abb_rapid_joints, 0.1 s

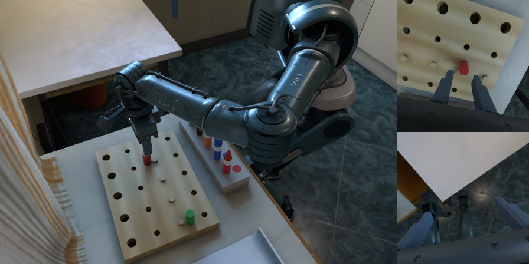R joints 108 51 -90 119 -73 97 -111, 372 -187 223, 0 0 -100, 0 -100 0, 110. L joints 91 60 -93 99 90 -88 61, 465 311 101, -1 0 -100, 36 -93 -1, 33. Torso joints 247. Base. Camera 375 849 727, -6 -67 -74, -100 7 1
T_ROB_R: MoveAbsJ [108.4,51.1,-89.7,119.3,-72.7,96.9,-110.7], vmax, fine, tool0;
T_ROB_R: g_MoveTo 110.0;
T_ROB_L: MoveAbsJ [90.8,59.7,-93.4,99.5,90.1,-87.7,61.1], vmax, fine, tool0;
T_ROB_L: g_MoveTo 33.0;
Set_torso [246.9];
Set_base [0.0,0.0,0.0];

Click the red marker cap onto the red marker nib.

T_ROB_R: MoveAbsJ [108.3,51.2,-89.8,119.4,-72.8,96.9,-110.7], vmax, fine, tool0;
T_ROB_L: MoveAbsJ [89.8,59.6,-94.3,99.3,89.1,-85.8,61.1], vmax, fine, tool0;
Set_base [-0.1,0.0,0.0];
